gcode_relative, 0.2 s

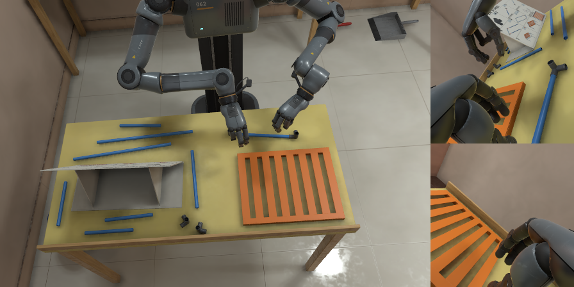R 528 27 928, 24 7 -97, 96 14 24, 35, tips 17 21 124, 26 73 125, 6 72 124, -13 40 67. L 457 191 873, 18 -18 -97, -58 78 -25, 30, tips 17 -23 124, 26 -70 125, 6 -70 125, -13 -40 66. Base. Camera 1200 -51 2051, -51 -1 -86, 8 99 -6

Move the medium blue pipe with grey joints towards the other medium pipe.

T1 G91 G1 X13.9 Y-37.1 Z17.8 A-0.2 B-3.7 C5.4 S34.8
T2 G91 G1 X-3.4 Y-17.0 Z1.5 A-2.7 B-0.8 C6.0 S29.8
